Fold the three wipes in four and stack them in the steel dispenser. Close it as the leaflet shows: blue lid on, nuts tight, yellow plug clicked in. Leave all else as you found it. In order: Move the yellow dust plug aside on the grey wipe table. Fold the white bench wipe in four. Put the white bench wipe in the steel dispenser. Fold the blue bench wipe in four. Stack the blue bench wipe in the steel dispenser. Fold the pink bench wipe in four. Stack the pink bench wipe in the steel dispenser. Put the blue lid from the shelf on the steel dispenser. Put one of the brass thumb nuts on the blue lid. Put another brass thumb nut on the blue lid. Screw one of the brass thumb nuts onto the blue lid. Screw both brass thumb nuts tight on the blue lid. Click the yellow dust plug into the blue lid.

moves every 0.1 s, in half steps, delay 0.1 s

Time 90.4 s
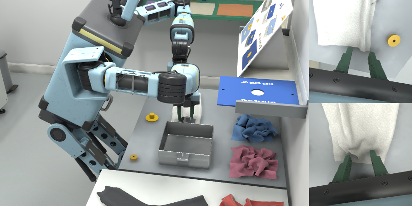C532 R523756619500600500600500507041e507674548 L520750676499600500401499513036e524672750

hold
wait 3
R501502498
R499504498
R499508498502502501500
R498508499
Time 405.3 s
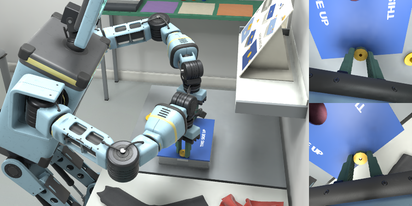C532 R516741542500600500575500434028e468698483 L528739598500600500413500549028e498667668

R500500500500522500500
R500500500500522500505
R500500500500522500500
R500500500500522500500
R500500500500520500500
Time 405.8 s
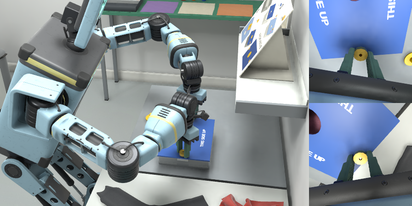C532 R516741542500600500559500419029e468699483 L528739598500600500413500549028e498667668

R500500500500514500505
R500500500500510500500
R500500500500508500500
R500500500500498500500
hold
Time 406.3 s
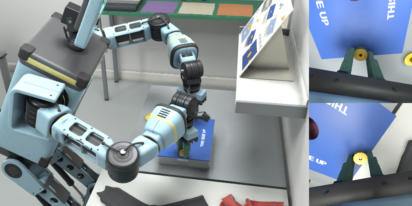C532 R516741542500600500553500415029e468699483 L528739598500600500413500549028e498667668

hold
hold
hold
R500500500500500500514
hold
hold
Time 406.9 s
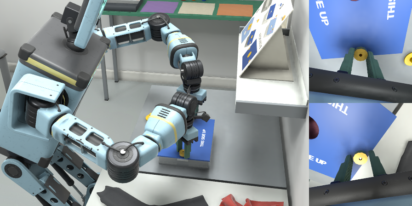C532 R516741542500600500554500416043e468699483 L528739598500600500413500549028e498667668

hold
hold
R500500500500480500500
R500500500500442500500
R500500500500420500500
R500500500500444500500
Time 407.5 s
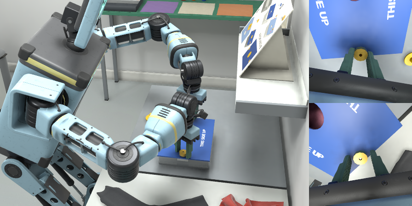C532 R516741542500600500581500441043e468698483 L528739598500600500413500549028e498667668

R500500500500480500500
R500500500500496500500
hold
hold
R500500500500502500460
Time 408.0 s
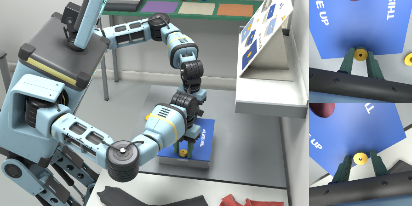C532 R516741542500600500586500449043e468698483 L528739598500600500413500549028e498667668

R500500500500500500460
R500500500500500500467
hold
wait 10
R499500502500504500500
R499500502500514500500
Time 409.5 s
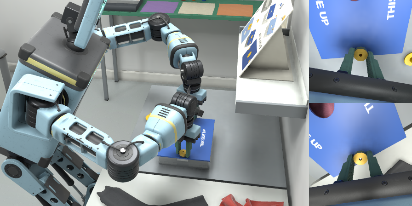C532 R516741542500600500585500448029e468698483 L528739598500600500413500549028e498667668

R500500500500520500500
R498500499500522500500
R498500499500524500500
R500500500500522500500
R500500500500522500500
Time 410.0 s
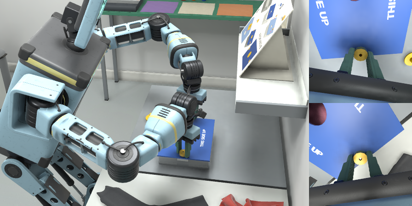C532 R516741542500600500574500433028e468698483 L528739598500600500413500549028e498667668

R500500500500522500500
R500500500500522500500
R500500500500492500500
hold
hold
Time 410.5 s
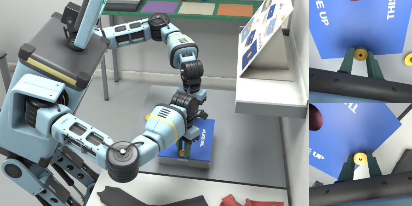C532 R516741542500600500569500428027e468699483 L528739598500600500413500549028e498667668

hold
hold
R500500500500498500516
hold
hold
hold
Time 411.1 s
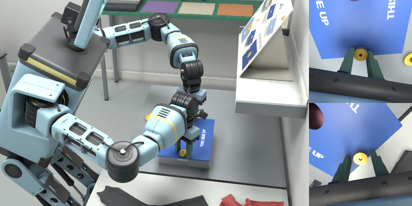C532 R516741542500600500570500429043e468699483 L528739598500600500413500549028e498667668

hold
hold
R500500500500500500493
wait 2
R500500500500500500493
hold
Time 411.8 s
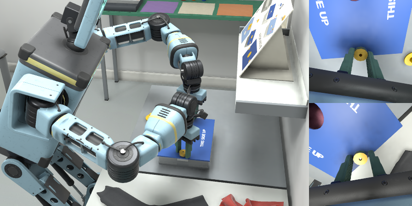C532 R517741542500600500570500429030e468699483 L528739598500600500413500549028e498667668

R500500500500500500493
hold
hold
hold
R500500500500500500493
R500500500500500500504
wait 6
L500500500500500500505
hold
hold
hold
hold
hold
L500500500500508500500
L500500500500520500500
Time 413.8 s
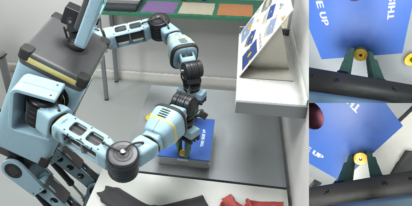C532 R516741542500600500570500429027e468699483 L528739598500600500413500550028e498667668

L500500500500528500500
L500498500500530500500
L500498500500530500500
L499500502500530500500
L499500502500530500500
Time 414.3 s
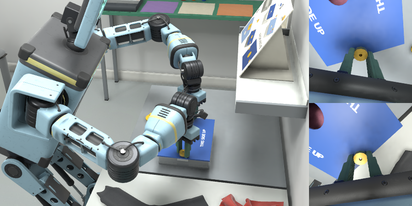C532 R516741542500600500570500429027e468699483 L528739598500600500429500571028e498668668

L499500502500530500500
L499500502502530501500
L500500500502530501500
L500500500500530500500
L500500500500530500500
